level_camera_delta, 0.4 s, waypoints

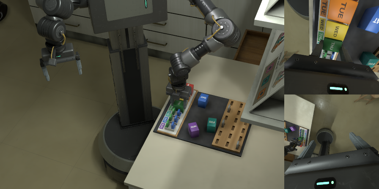R -367 1085 1186, 0 100 0, -98 0 -22, 110. L 69 1543 1425, 0 100 0, 92 0 -39, 51. Base. Camera 1606, -5 71 70, 100 7 0

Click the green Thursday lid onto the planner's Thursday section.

R499500501500500500500 L499500499500500500515 B500500500
